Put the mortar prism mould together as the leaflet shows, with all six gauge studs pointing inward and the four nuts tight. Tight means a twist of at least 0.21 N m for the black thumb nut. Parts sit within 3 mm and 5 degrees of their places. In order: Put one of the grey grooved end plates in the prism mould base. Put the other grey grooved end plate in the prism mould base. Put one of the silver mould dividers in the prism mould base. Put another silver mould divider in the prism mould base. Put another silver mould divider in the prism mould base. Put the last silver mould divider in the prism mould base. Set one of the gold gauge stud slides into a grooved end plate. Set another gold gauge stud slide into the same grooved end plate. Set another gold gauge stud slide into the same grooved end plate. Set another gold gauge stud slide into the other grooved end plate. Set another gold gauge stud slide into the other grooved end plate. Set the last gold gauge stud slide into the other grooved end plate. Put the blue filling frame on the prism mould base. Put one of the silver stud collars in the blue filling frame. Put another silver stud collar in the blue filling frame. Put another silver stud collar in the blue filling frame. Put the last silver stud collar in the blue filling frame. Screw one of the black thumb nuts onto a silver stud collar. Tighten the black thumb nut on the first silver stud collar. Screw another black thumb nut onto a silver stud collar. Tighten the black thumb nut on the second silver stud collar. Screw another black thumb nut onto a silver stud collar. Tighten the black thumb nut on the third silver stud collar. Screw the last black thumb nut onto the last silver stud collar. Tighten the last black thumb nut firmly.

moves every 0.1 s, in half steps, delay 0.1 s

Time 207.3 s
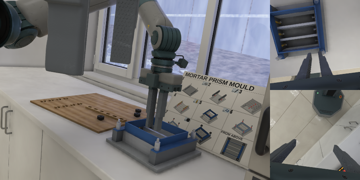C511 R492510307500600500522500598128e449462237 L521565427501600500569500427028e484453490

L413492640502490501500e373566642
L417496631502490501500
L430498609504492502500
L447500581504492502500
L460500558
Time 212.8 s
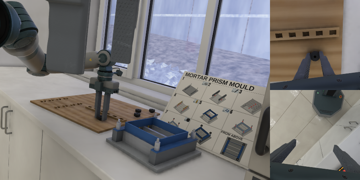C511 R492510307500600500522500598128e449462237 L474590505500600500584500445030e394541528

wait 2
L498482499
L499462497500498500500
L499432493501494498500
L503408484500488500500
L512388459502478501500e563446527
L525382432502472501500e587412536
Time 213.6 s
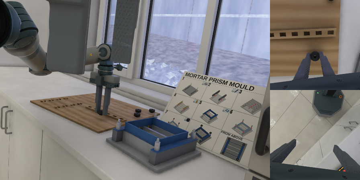C511 R492510307500600500522500598128e449462237 L474582504501600500585499448030e396540529

L538398399499468502500e615396533
L548422372499466502500
L555450353497464501500
L556470345498464499500
L556486345498464499500
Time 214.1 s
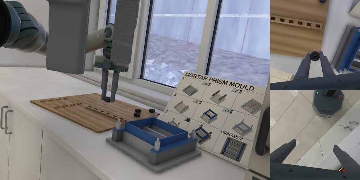C511 R492510307500600500522500598128e449462237 L482563486500600501594500467030e419521535

L554496349496466498500
L548508363496472498500
L540518384496478500500e627384449
L526526420496486500500
L515528454
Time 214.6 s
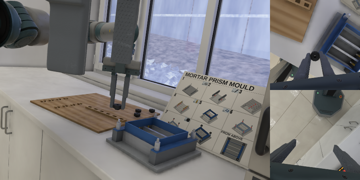C511 R492510307500600500522500598128e449462237 L493563457500600502599500488030e449495529

L506520478
L500512491
hold
hold
hold
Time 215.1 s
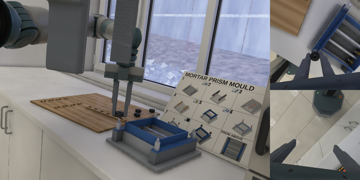C511 R492510308500600500522500598128e449462237 L495567452500600500600500491030e455490526

L498498499
hold
L499500502
L499504502
L499506502
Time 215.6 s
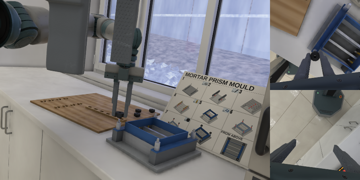C511 R492510307500600500522500598128e449462237 L496567452500600500600500491030e456490526

L497508501
L498510499
L498510499
L498510499
L498510499
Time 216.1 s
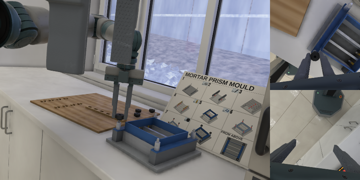C511 R492510307500600500522500598128e449462237 L496569452500600500600500491030e456490526

L498512499501500498500e507488494
L498512499e507486494
hold
hold
hold
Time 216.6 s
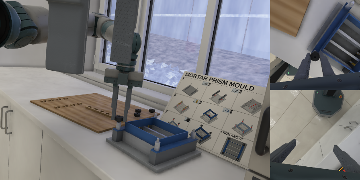C511 R492510307500600500522500598128e449462237 L495571452500600500600500491030e456489526

hold
L500500500500544500500
L500500500500590500500
L500500500500630500500
L500500500500644500500e506500496
L501500498500650500500
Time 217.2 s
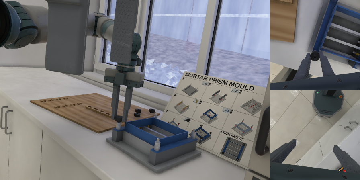C511 R492510307500600500522500598128e449462237 L496571452500600500590500457030e456488526

L501500498500650500500
L499500497500652500500
L499500497500654500500
L499500497500656500500e506498496
L498500499500658500500
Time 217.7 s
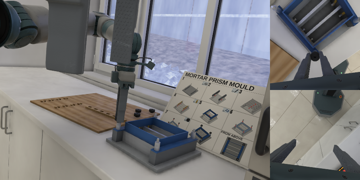C511 R492510307500600500522500598128e449462237 L496571452500600500509500400029e457488525

L498500499500658500500
L498500499500658500500
L498500499500658500500e507502494
L498500499502658501500
L498500499502658501500
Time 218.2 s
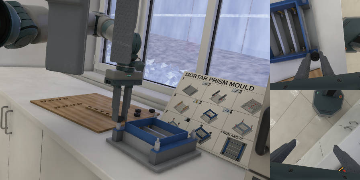C511 R492510307500600500522500598128e449462237 L496571452500600500416500445029e457488525

L498500499502656501500
L498500499502652501500
L498500499502650501500e505502498
L498500499500650500500
L497500501500652500500
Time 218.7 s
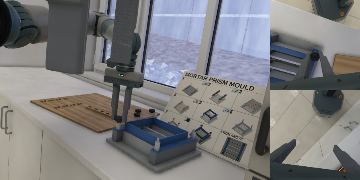C511 R492510307500600500522500598128e449462237 L495571452500600501411500546029e457488525

L500500500502652501500
L500500500502650501500
L500500500502650501500
L500500500502650501500e505498498
L500500500502644501500
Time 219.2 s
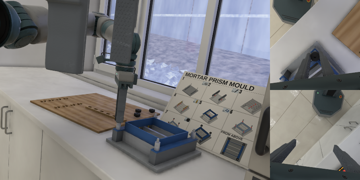C511 R492510307500600500522500598128e449462237 L495571452501600500494500600029e456488526

L500500500502620501500
L500500500502588501511
L500500500501552498500
hold
hold
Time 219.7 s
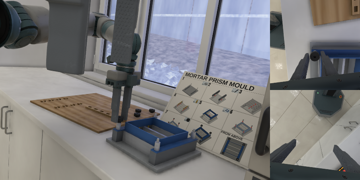C511 R492510307500600500522500598128e449462237 L496572452500600500565500576040e456489526

L496498500500488500500
L496498498500444500500
L496498498500400500500e506496496
L499498497500366500500
L498498499500354500500
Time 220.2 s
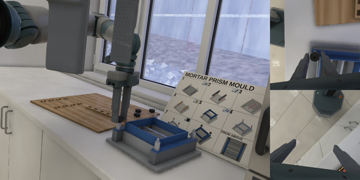C511 R492510307500600500522500598128e449462237 L496572452501600500549500587040e456489526

L498498499500348500500e510496493
L496498498500346500500
L496498498500346500500
L499498497501346498500e508498497
L499496497501348498500
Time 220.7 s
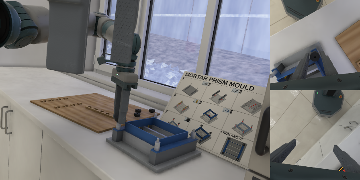C511 R492510307500600500522500598128e449462237 L495572452500600501450499587040e457488525

L499498497501348498500
L498498499498348499500
L498498499498346499500
L496498498498346499500e500502500
L496498498501346498500
